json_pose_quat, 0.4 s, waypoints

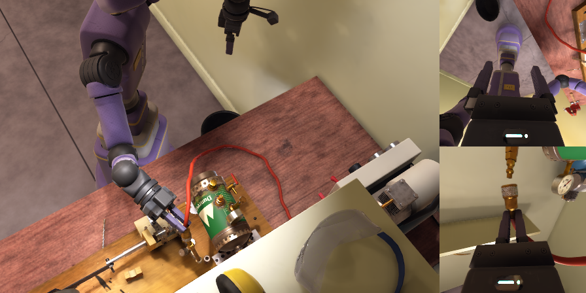R 380 -536 287, 88 -42 -21, 38 90 -19, 9. L 379 -11 340, 0 0 -100, 0 -100 0, 68. Camera 484 -859 1281, -6 48 -88, 97 22 5
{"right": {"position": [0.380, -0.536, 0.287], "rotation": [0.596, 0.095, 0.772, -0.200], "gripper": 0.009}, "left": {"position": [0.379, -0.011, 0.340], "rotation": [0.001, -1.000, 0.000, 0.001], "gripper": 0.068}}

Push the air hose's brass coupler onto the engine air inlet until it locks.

{"right": {"rotation": [0.596, 0.096, 0.772, -0.199], "gripper": 0.000}, "left": {"position": [0.379, -0.012, 0.340]}}
